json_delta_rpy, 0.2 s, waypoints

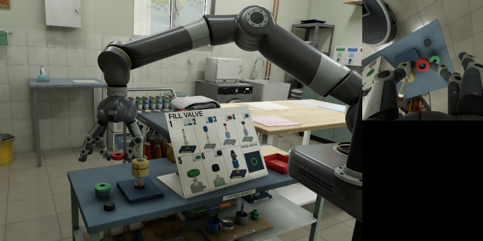R 354 616 949, 0 -1 -100, 31 95 -1, 33, tips 0 -29 176, 30 95 176, 0 27 178, -30 95 176. Camera -482 702 1259, 92 -31 -23, -31 -95 5

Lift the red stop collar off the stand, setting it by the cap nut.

{"arm": {"position": {"x": -15.3, "y": 19.0, "z": -43.5}, "rotation": {"roll": 0.5, "pitch": -0.3, "yaw": 0.4}, "grip": 0.12, "thumb": {"thumb_x": 0.0, "thumb_y": 9.0, "thumb_z": -3.1}, "index": {"index_x": 0.0, "index_y": -1.0, "index_z": 0.4}, "middle": {"middle_x": 0.0, "middle_y": -15.4, "middle_z": -4.9}, "ring": {"ring_x": 0.0, "ring_y": -1.0, "ring_z": 0.4}}}
